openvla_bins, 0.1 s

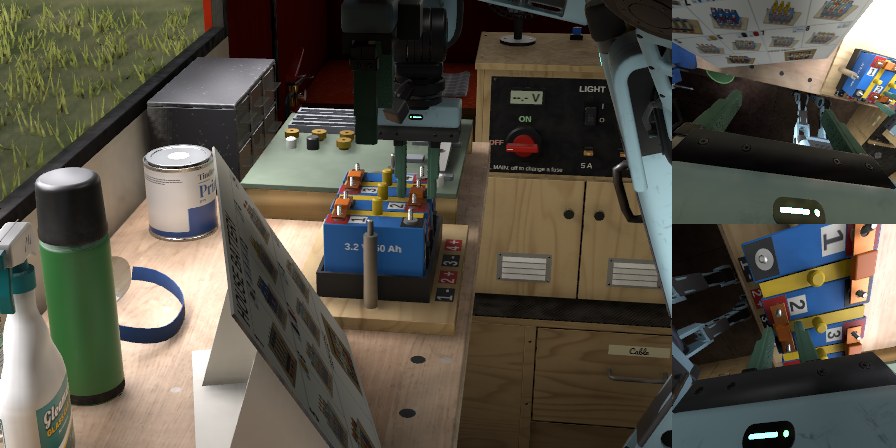R 108 -49 1486, 2 92 39, -98 -5 16, 29. L 39 -111 1102, 2 92 39, 17 -38 91, 110. Base. Camera 669, -2 -92 -39

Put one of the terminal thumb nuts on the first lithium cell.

128 123 126 128 128 128 67 128 128 128 128 128 128 255 128 128 128
